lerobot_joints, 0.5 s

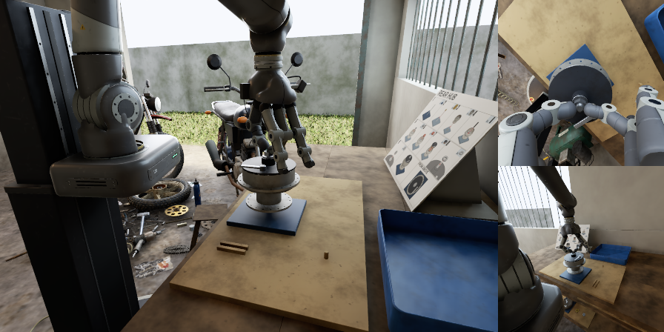R joints -65 0 -66 128 -16 61 36, 432 -2 175, 0 0 -100, 60 -80 0, 11, tips 0 -19 158, 30 103 173, 0 15 161, -30 96 176. Torso joints 692. Camera 475 -635 361, -13 93 -33, 99 13 -3
{"j1.pos": -65.3, "j2.pos": 0.1, "j3.pos": -65.8, "j4.pos": 128.3, "j5.pos": -16.1, "j6.pos": 60.6, "j7.pos": 36.3, "grip.pos": 7, "thumb_x.pos": 0.0, "thumb_y.pos": -19.4, "thumb_z.pos": 158.4, "index_x.pos": 30.3, "index_y.pos": 102.9, "index_z.pos": 173.5, "middle_x.pos": 0.0, "middle_y.pos": 14.8, "middle_z.pos": 160.7, "ring_x.pos": -30.3, "ring_y.pos": 95.7, "ring_z.pos": 176.0, "t1.pos": 691.9}

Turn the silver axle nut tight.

{"j1.pos": -62.4, "j2.pos": -0.4, "j3.pos": -62.8, "j4.pos": 128.7, "j5.pos": -16.3, "j6.pos": 60.1, "j7.pos": 91.4, "grip.pos": 0, "thumb_x.pos": 0.0, "thumb_y.pos": -5.0, "thumb_z.pos": 149.7, "index_x.pos": 30.3, "index_y.pos": 108.9, "index_z.pos": 169.3, "middle_x.pos": 0.0, "middle_y.pos": -8.6, "middle_z.pos": 145.6, "ring_x.pos": -30.3, "ring_y.pos": 95.2, "ring_z.pos": 176.3, "t1.pos": 691.9}
